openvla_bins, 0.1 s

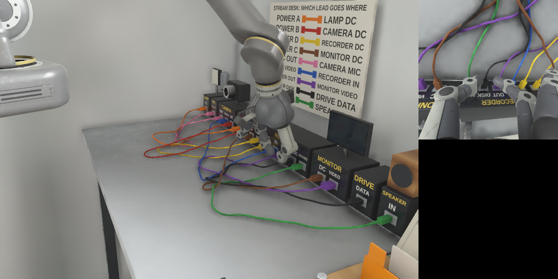R 168 32 922, 18 81 56, -49 -42 76, 21, tips 0 -24 176, 30 118 163, 0 21 178, -30 124 158. Base. Camera 1267, 0 -94 -34

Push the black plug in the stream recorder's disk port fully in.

129 131 129 128 128 128 36 128 128 128 128 128 128 128 128 128 128 128 128 128 128 128
